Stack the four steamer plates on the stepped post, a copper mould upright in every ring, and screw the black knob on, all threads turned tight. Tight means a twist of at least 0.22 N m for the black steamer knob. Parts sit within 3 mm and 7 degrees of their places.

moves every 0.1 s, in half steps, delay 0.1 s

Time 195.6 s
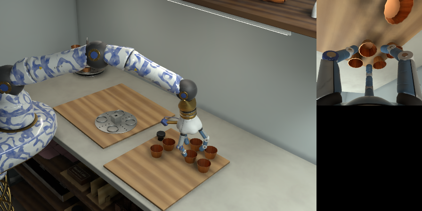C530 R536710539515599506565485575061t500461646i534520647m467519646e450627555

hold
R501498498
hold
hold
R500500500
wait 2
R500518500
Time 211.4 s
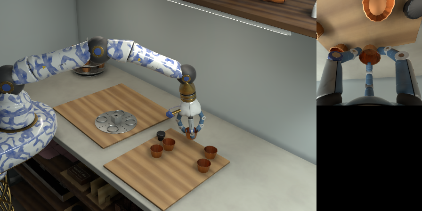C530 R539710566517599501502499600042t500471646i526515646m475514646e450628567

R446466594500482500500
R446468594500480500500
R445466596499480502500
R447468593500482503500
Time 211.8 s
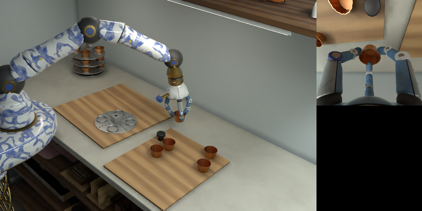C530 R526702588517598503486500599042t500471646i526515646m475514646e441614578

R447468593500482503500
R447466597500480503500
R448466596500480500500
R447468593500482500500
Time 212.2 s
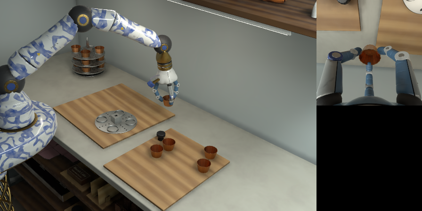C530 R515695608516599505473500596042t500471646i526515646m475514646e433606585

R446468594500482500500
R446468594499482502500e464490536
R448468596500480503500e467494535
R448468596502480501500
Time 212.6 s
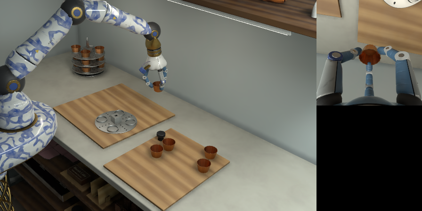C530 R504689628515599506460500592042t500471646i526515646m475514646e425602592

R450468590500482500500
R452472584500484500500i487492495
R463480565500488500500
R475488544502490501500
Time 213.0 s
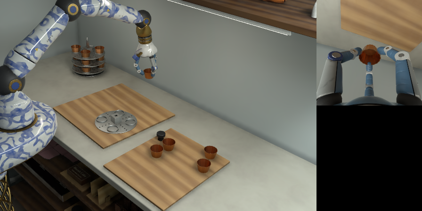C530 R494682647514599508449500586042t500471646i526515646m475514646e419601598

R489494522
hold
hold
hold
hold
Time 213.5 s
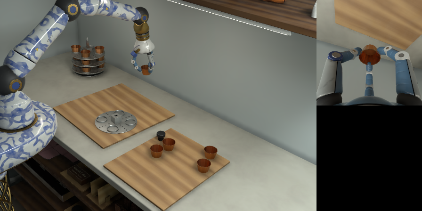C530 R492681651513599509446499584042t500471646i526515646m475514646e418602600

B500503500
B500510500
B500518500
B501526500
B501533500
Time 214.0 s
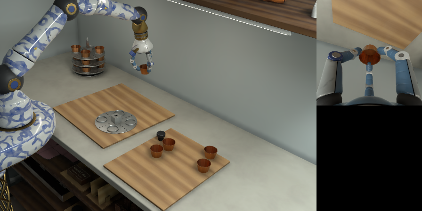C530 R489681653513599509446499584042t500471646i526515646m475514646e415601603

B501539500
B500545500
B501549501
B501552501
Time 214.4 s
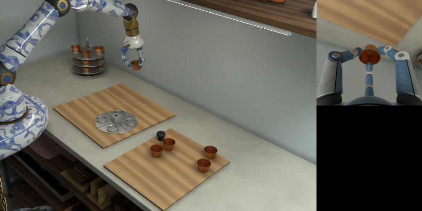C530 R480681663513599509446499584042t500471646i526515646m475514646e404601614

Ri487491494m510494497 B501555500
B501557500
B501558500
B501557500
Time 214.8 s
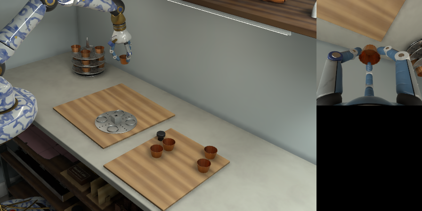C530 R465681679513599509446499584042t500471646i526515646m475514646e389601630

B501554500
B501553500
B500549501
B500543501
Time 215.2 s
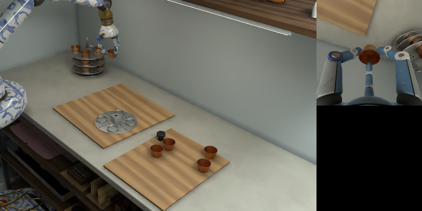C530 R446681698513599509446499584042t500471646i526515646m475514646e373601647

B501536500
B501530500
B500524500
B500517500
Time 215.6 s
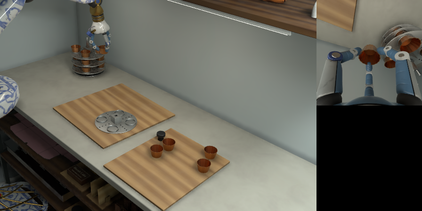C530 R435681709513599509446499584042t500471646i526515646m475514646e362601658

hold
hold
hold
hold
